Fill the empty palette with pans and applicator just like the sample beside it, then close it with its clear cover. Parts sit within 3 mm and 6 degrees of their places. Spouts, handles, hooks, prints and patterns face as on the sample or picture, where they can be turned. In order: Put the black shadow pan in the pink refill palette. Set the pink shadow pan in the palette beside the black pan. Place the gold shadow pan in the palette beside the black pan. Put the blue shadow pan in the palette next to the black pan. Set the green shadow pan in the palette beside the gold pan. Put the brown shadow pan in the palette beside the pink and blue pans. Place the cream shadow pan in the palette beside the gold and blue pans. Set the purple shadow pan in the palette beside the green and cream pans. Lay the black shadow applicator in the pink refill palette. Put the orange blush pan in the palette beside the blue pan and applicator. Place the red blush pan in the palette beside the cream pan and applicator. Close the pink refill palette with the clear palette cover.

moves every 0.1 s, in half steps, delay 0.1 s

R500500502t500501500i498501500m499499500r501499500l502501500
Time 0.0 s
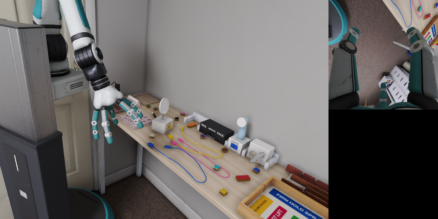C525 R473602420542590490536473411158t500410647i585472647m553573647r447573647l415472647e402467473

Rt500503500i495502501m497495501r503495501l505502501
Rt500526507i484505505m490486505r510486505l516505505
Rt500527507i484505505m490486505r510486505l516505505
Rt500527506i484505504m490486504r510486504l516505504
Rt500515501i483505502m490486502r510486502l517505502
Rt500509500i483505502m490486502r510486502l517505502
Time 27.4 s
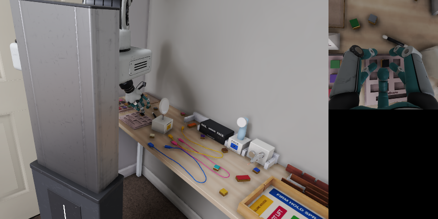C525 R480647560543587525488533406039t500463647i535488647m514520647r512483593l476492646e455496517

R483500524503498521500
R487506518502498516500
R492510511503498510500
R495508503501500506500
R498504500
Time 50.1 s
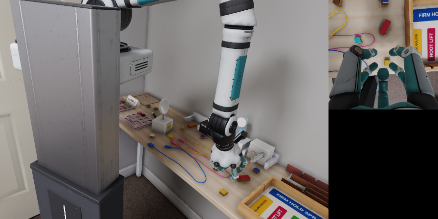C525 R574639413532592524475533409038t500463647i535488647m514519647r512483593l478493647e539481403

R498532488
R498516498
R498506500
hold
hold
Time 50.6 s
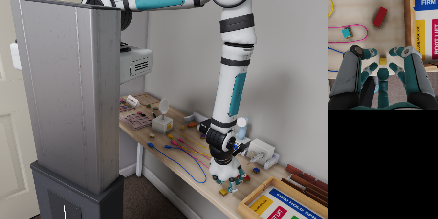C525 R573647409533591524475533409038t500463647i535488647m514519647r512483593l478493647e540488398

hold
hold
hold
R497498506
hold
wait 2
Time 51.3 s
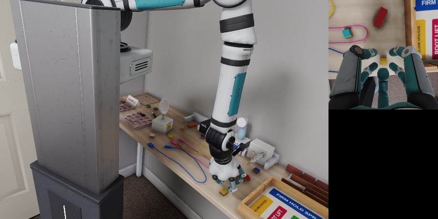C525 R573647409533591524475533409038t500463647i535488647m514519647r512483593l478493647e540488399

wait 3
R498510502
R500522502
R500528502
R500528502
R498524502
R498516502
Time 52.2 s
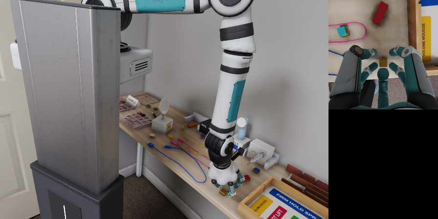C525 R573652410532591524475533409038t500463647i535488647m514519647r512483593l478493647e542494399

hold
R500500500
R500498500500498500500
hold
hold
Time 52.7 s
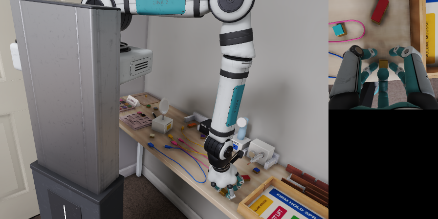C525 R573655410532591524475533409038t500463647i535488647m514519647r512483593l478493647e542496399

Rm497496500l504502500
hold
Rm497496500
hold
hold
